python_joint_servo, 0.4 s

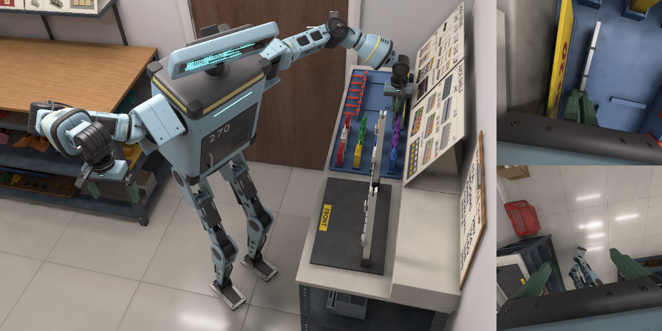R joints 60 128 -20 114 127 -103 63, 220 -508 434, 0 -1 -100, -82 -57 1, 110. L joints 91 88 -107 62 112 -61 -92, 307 729 25, 5 -7 -100, -86 -51 -1, 5. Torso joints 475. Base. Camera 1230 -805 1448, -57 43 -70, 68 73 -10
right.servo_j([1.050, 2.230, -0.352, 1.990, 2.211, -1.796, 1.091])
right.gripper.move(0.110)
left.servo_j([1.589, 1.531, -1.866, 1.084, 1.952, -1.057, -1.607])
left.gripper.move(0.005)
torso.move(0.475)
base.move(0.000, 0.000, 0.000)

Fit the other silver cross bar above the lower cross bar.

right.servo_j([1.051, 2.230, -0.354, 1.989, 2.210, -1.796, 1.090])
left.servo_j([1.666, 1.612, -1.757, 1.183, 1.823, -1.203, -1.532])
left.gripper.move(0.000)
